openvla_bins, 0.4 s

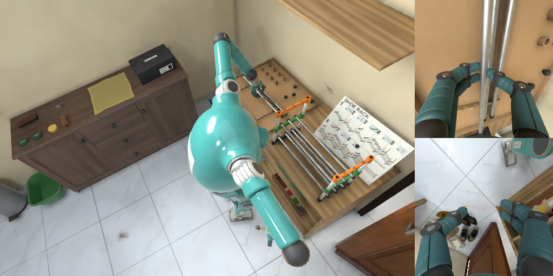R 351 544 1364, 13 51 85, 20 -85 48, 59, tips 0 -39 145, 12 37 146, -12 37 146. L 375 -315 1731, 41 36 84, 79 -60 -12, 8, tips 0 12 144, 12 -12 146, -12 -12 146. Base. Camera 2115, -14 -53 -84

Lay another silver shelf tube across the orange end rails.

128 128 128 128 128 128 121 128 128 128 128 128 128 128 128 128 163 108 68 125 123 132 0 128 128 128 128 128 128 128 128 128 128 128 128
